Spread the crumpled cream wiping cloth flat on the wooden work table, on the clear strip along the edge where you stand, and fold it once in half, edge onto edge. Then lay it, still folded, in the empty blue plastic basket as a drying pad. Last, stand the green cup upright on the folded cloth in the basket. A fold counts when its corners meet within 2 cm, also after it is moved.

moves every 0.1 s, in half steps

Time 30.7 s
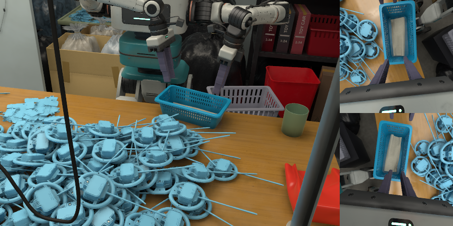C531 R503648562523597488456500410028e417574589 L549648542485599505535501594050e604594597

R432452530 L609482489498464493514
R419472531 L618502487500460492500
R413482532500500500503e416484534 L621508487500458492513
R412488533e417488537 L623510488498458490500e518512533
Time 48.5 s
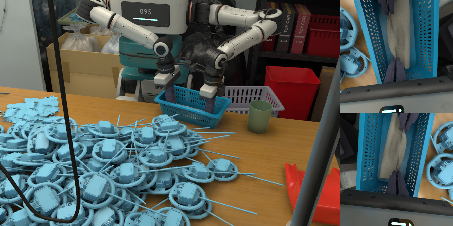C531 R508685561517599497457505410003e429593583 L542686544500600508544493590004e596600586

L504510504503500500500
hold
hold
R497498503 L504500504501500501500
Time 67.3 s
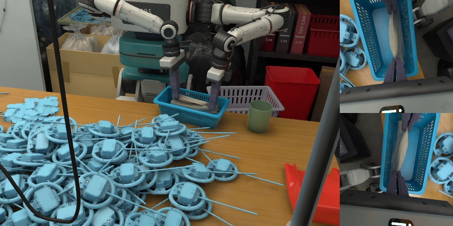C531 R511673569514599494458500409003e432583586 L545674550494600503542500591005e605599598

R486520471 L494526486
R485520467 L492524482
R486522468 L491524481
R488526472 L492524482
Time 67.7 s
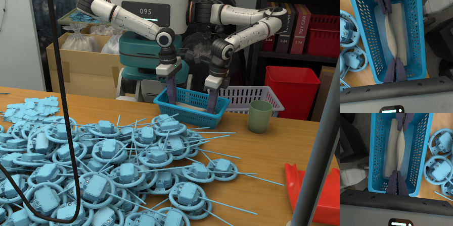C531 R508678562514599494458501409003e430587585 L543680546494600503542500591005e603600594

R489528479 L492522485
R492528485 L495522487e490496488
R497524492 L497518492e494500492
R498518496500500500510 L498514496500500500510e497504494
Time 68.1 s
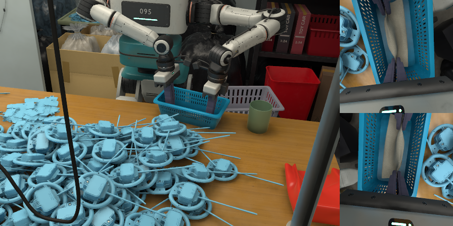C531 R507684559514599494458500409003e430591584 L542685544494600503542500591005e601601591

R498510496 L498508496500500500509e496498496
R497504494 L497502494e496496496
R497500492 L495498490e495502493
R497498492 L494498486e493500490
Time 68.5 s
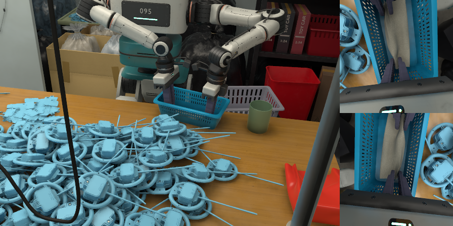C531 R506685557514599494458500409013e429592583 L541685543494600503542500591014e600601590

R497496492 L494496486
R495488493499500499506 L495486487500500500505
R500474500 L498472496
R503464508500500500507 L502464504500500500513
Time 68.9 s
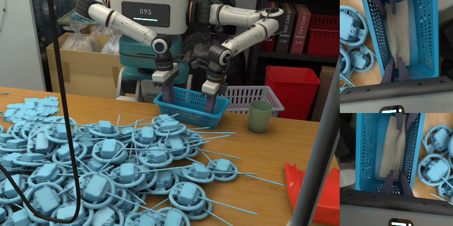C531 R506681557515599493458500409026e428591584 L540681541494600503542500591014e598600589

R506462511 L506464511
R506468511 L505470513
R503484508 L503484508
R500496503
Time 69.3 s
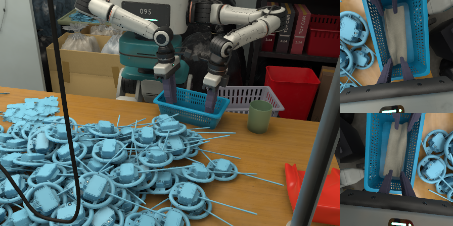C531 R507675559515599493458500409026e428587585 L541676543494600503542500591027e600598591

L500500500
hold
R500500500
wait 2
R503504506499498501487 L503504506497500500487
R508508512499498504500 L505508510494498500500
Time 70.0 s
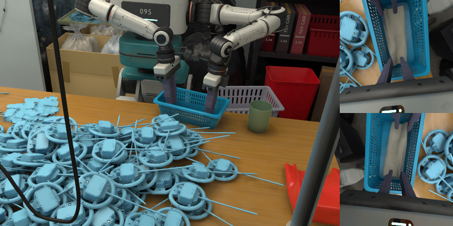C531 R507676559514599493458500409026e428587585 L541676543494600503542500591027e601599592

R511514521496500507500 L509512517493496499500
R511520524493500507500 L511518518493498499500
R509526519493498507500 L508524515492498500500
R505530510495500506500 L505530510493498502500
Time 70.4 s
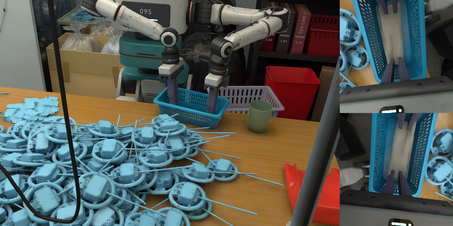C531 R509679563510599490459495409013e434587586 L543679546494600497541505591014e604601596

R503530503496500502500 L502528504494500503500
R501524501497500500500 L500524500
R499518501 L500516500
R500514500 L500512500
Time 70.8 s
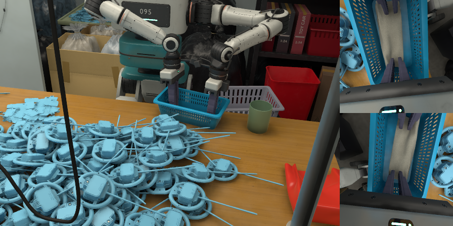C531 R509685564508599487459491409013e436589585 L543685547493600494540509591014e605603597

R500508500 L503506503
L505504507
L506504511
L506504514
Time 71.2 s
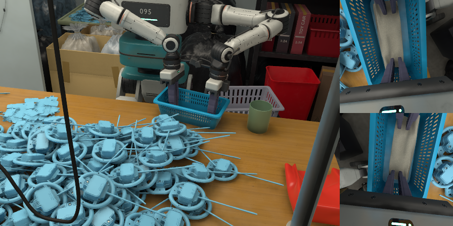C531 R509685564508599487459492409013e436589585 L544685548493600493540509591013e606603599

L508504515
L508504515e505498510
L506504514e506494511
L506504511e505498510
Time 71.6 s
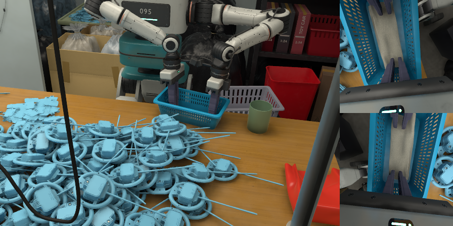C531 R509685564508599487459492409013e436589585 L545685551493600493540509591013e608603601

Le505500507
hold
hold
hold
L499504499500500500507
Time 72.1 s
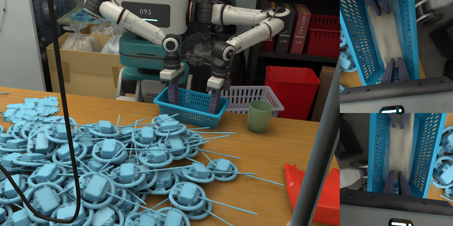C531 R509685564508599487459492409013e436589585 L546685552493600493540509591013e608603602

L497506494501500499517
L497506492
L495506490504500498527
L494506489504500498500
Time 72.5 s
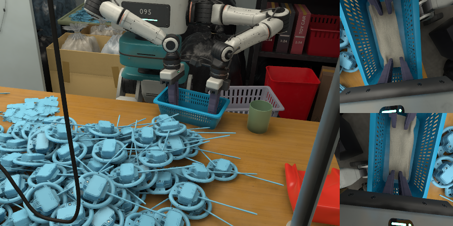C531 R509685564508599487459492409013e436589585 L545685550494600494540508591034e606602599

L497506489504500498517
L497506489504500498500
L497506489503500500508
L497506489
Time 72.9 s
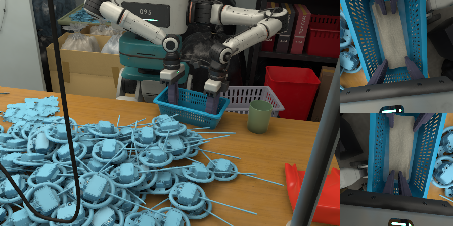C531 R509685564508599487459492409013e436589585 L544685548495600497540504591059e604601595

L497504492500500500500
R500498500503500500500 L497496494503500500500
R499484499507498498515 L498484496503500500500
R500464500508498497500 L501466499503500500500
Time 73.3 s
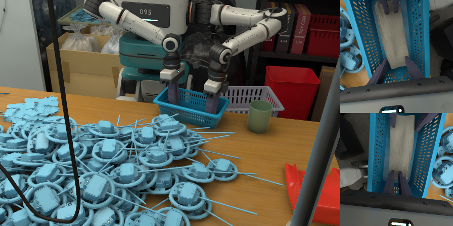C531 R509684564508599490459494409013e435589585 L543684547495600499540503591059e603600594

R500452500507500495527 L499454501504500498500
R500456500507500495500 L500458500
R499468499 L500470500501500499500
R500484497 L500482500
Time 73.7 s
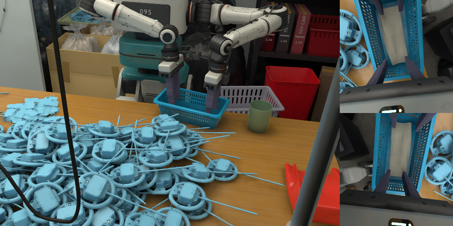C531 R509675564511599495460499408040e432587585 L543676547496600501540501591059e603598594

hold
R501500501
hold
R500498500 L501500501
R500484500 L500486500
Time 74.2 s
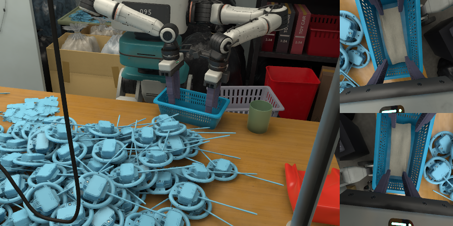C531 R509674564511599495460499408040e432586585 L543675547497600501540500591059e603598594

R500462500 L500468500
R500432500 L500440500
R497408500 L503418500500498500504
R489398503 L514408497500492500500e499474507
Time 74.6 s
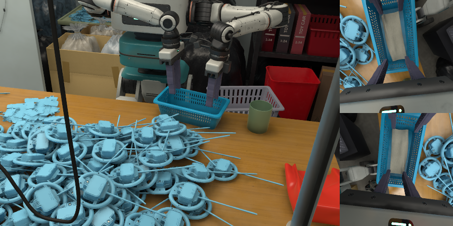C531 R509660564511599494460499408040e430580587 L544662547496600501540501592059e603595595

R476402505501500499497 L530412495501482499515e503472514
R452422510500500494500 L553440489501468499500
R426446516498500493500 L576472486500456497525
R412470519497500494500 L586494484500448497500
